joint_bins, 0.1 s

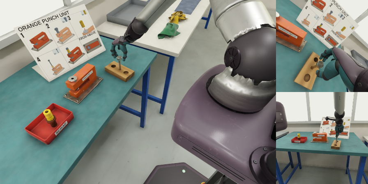R joints 42 69 26 83 26 1 -67, 632 -183 114, 1 2 -100, 100 6 1, 40, tips 15 19 124, 24 74 126, 6 74 125, -10 41 63, -21 39 58. Torso joints 918. Camera 68 396 683, 41 -55 -72, -79 -62 2

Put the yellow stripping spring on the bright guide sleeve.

127 124 127 131 129 129 130 105 128 128 128 128 128 128 128 128 128 128 128 129 128 128 128 128
